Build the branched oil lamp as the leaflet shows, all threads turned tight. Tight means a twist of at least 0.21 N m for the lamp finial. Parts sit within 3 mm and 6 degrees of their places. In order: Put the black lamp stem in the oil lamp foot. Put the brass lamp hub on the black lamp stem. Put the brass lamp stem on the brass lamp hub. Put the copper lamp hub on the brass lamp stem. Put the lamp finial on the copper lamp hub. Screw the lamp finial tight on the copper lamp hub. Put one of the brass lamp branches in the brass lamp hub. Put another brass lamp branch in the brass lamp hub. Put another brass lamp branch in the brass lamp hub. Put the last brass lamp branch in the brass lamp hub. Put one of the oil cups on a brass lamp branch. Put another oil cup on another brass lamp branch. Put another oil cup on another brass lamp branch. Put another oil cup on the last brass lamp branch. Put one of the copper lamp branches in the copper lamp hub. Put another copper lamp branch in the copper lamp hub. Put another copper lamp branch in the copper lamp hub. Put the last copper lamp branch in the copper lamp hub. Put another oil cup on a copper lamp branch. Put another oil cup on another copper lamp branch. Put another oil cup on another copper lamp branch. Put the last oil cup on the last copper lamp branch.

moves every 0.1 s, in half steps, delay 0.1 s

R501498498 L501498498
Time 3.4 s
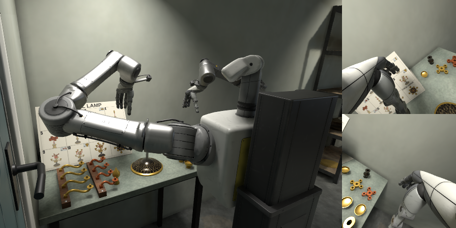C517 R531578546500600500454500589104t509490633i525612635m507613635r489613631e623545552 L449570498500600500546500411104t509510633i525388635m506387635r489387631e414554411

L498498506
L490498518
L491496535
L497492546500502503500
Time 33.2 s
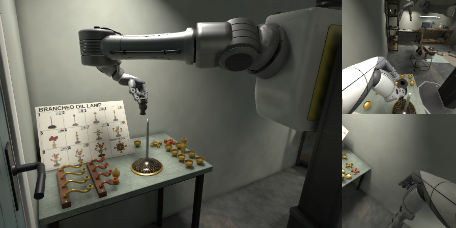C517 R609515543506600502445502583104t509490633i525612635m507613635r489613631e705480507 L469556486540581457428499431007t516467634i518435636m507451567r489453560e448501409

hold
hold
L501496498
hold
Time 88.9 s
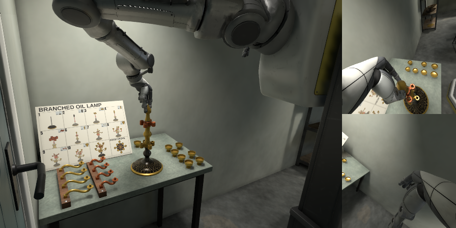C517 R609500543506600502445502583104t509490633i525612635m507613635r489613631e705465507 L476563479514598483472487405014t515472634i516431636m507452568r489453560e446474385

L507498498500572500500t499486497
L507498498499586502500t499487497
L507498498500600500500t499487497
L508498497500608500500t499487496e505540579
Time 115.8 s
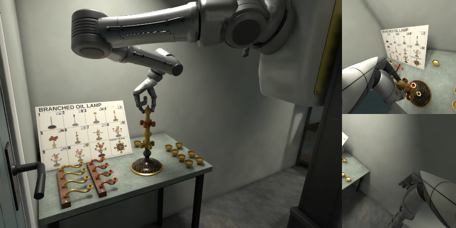C517 R609500543506600502445502583104t509490633i525612635m507613635r489613631e705465507 L476564478521598502597480488014t515472634i516430636m507453574r489457566e446491397

L503498503501584498500t501486497m500500497r500499497
L503498503501596498500t501486497m500500497r500499497
L503498503501604498500t501486496m500500497r500499498
L504498501501604498500t501486496m500499497
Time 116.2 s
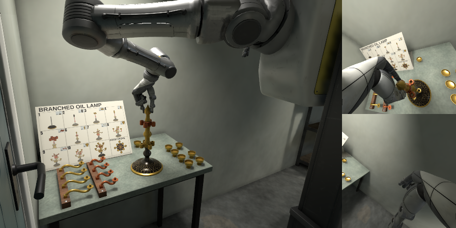C517 R609500543506600502445502583104t509490633i525612635m507613635r489613631e706465507 L476564478520598491579479442014t515472634i516430636m507453571r489456562e446485391

L506498500501602498500t501486496r500498499
L506498500501596498500t501486497m500499499
L506498500501590498500t501486497
L504498498501584498500t501486497
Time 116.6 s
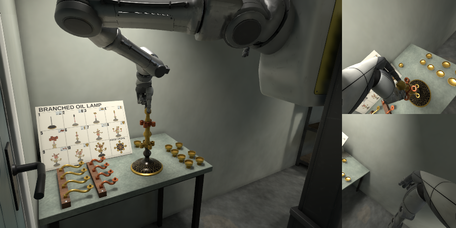C517 R610500543506600502445502583104t509490633i525612635m507613635r489613631e706465507 L476564479509598481522479405015t515472634i516430636m507452568r489454561e446478386

L504498498500578500500t501486496
L505498497498574499500t500486496
L505498497498572499500t500486496
L504498495498574499500t500486497
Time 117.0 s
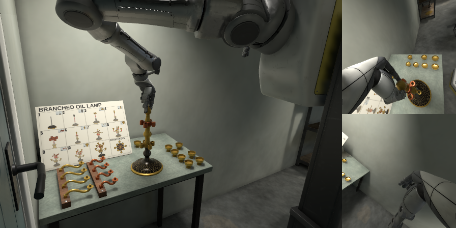C517 R610500543506600502445502583104t509490633i525612635m507613635r489613631e706465507 L477564479497598479468479408015t515472634i516430636m507452568r489453560e446475388

L504498495498578499500t500486497e500502540
L504498495498584499500t500486497
L504498495499592502500t500486497
L504498493499598502500t500486496
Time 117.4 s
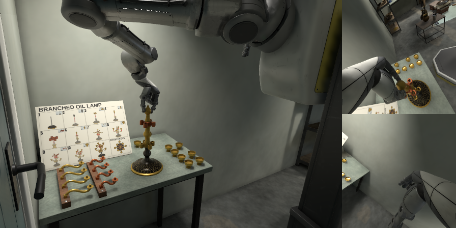C517 R610500543506600502445502583104t509490633i525612635m507613635r489613631e706464507 L477564479486598485419480444014t515472634i516430636m507452568r489453560e446475397

L502498494497602500500t500486496
L502498494497604500500t500487496e507522565
L501498493497606500500t500487497
L501496493499606502500t500486497
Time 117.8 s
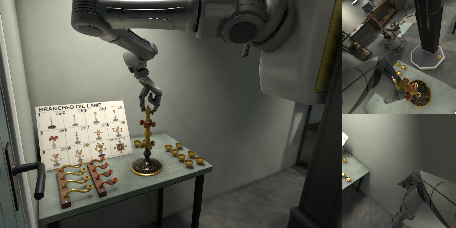C517 R610500543506600502445502583104t509490633i525612635m507613635r489613631e706464507 L477564478480598496402480502015t515472634i516430636m507452568r489453560e447479405

L498496493499604502500t500486497
L498498493499604502500t500486497i503516495e512512550
L498498493499604502500t500487496i503515495
L497498495499604502500t500486496
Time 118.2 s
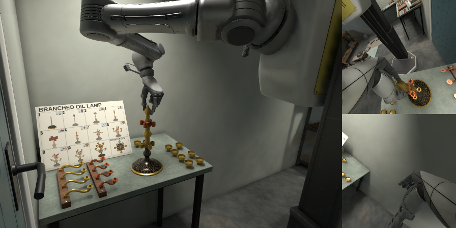C517 R610500543506600502445502583104t509490633i525612635m507613635r489613631e705465507 L477564478483598511429480567015t515472634i516430636m507452568r489453560e448481413

L495498496500604503500t500486496
L497496497500600503500t500486497
L497496497500586503500t500487497
L497498497499566502500t500487497
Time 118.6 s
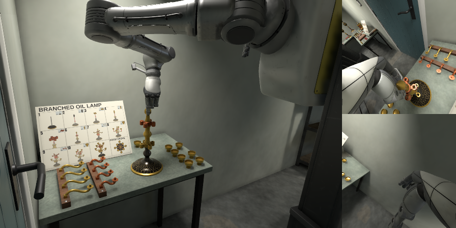C517 R610500543506600502445502583104t509490633i525612635m507613635r489613631e706465507 L477564477494598520492479597014t515471634i517430636m507452568r489453560e449483417

L498498499500540500500t500487497
L500498497500522500500t500486497i502516496e502494507
L500496497502512501500t500486497i502515496
L501496498502510501500t500486497
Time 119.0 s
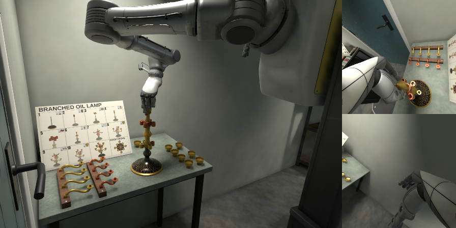C517 R610500543506600502445502583104t509490633i525612635m507613635r489613631e706465507 L476564477501598521526480595015t515472634i517430636m507452568r489453560e449482418

L501498498500510500500t500486496i502515495
L501498498500508500500t500486496
Lt500486496
Lt500486497
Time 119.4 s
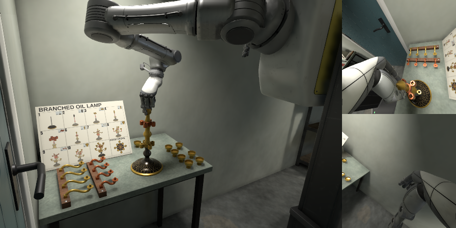C517 R610500543506600502445502583104t509490633i525612635m507613635r489613631e706465507 L476564477502598520531480593015t515472634i517430636m507452568r489453560e449482418

Lt500486497
Lt500486497i502515496
Lt500490498i501510498
L501496498t500497499i500503499
Lt500501500i500500499
L501496498500488500500i500500499
L503498497500472500500t500501500i501500500
L504498498500450500500t500501500i501499500
